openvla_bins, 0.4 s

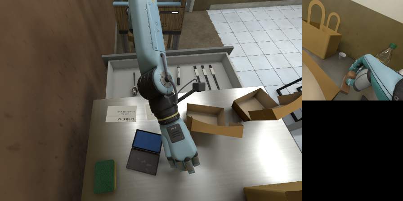R 113 165 413, 33 68 65, 18 64 -75, 22, tips 15 27 124, 21 63 126, 4 65 126, -12 57 122, -27 58 109. Camera 702, -1 -48 -88

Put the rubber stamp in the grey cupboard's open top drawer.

112 65 155 128 147 168 20 128 128 128 128 128 128 128 128 128 128 128 128 128 128 128
